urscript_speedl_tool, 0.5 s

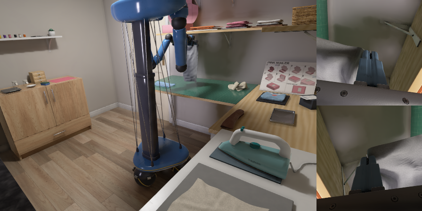R 375 115 2009, 61 33 72, -21 95 -25, 2. L 239 115 2126, 62 33 72, 21 -94 25, 2. Base. Camera 1380, -2 36 93, 100 6 0

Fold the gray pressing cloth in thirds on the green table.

speedl(in_tool([0.012, 0.001, 0.007, 0.02, 0.00, 0.00]), a=5) # right
rq_move(241) # right
speedl(in_tool([0.012, 0.000, 0.005, -0.03, 0.01, 0.00]), a=5) # left
rq_move(244) # left
set_base([0.000, 0.000, 0.000])
